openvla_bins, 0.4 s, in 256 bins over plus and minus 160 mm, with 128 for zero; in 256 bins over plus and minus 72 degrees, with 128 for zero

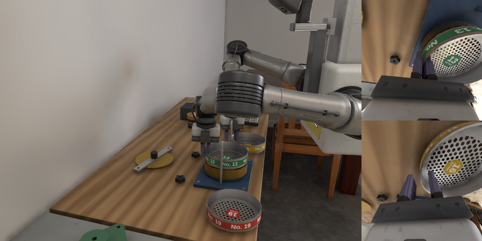R 221 77 1232, 2 94 33, 100 -3 2, 30. L 90 114 1014, 1 95 33, 99 3 -14, 5. Base. Camera 524, -2 -95 -33

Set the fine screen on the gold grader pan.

128 139 132 128 128 128 1 128 133 130 128 128 128 81 128 128 128
